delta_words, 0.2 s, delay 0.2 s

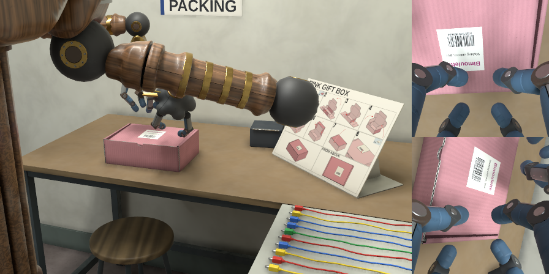R -121 452 1531, -18 69 70, 71 -40 58, 47, tips 0 -33 179, 33 0 179, 0 33 179, -56 -5 182. L -218 440 1668, 4 100 6, -92 6 -39, 50, tips 0 35 179, 34 0 179, 0 -34 179, -34 0 179. Base. Camera 626, 0 32 95, 100 1 0

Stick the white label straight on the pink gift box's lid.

R right 67 up 29 near 20 tipnear 4 ccw 12 tipright 5 open 3t500499500i502500500m500502500r520505497 L left 114 up 19 near 13 tipnear 2 ccw 1 tipright 1 open 1t500500500i500500500m500499500r499500500 B500500500
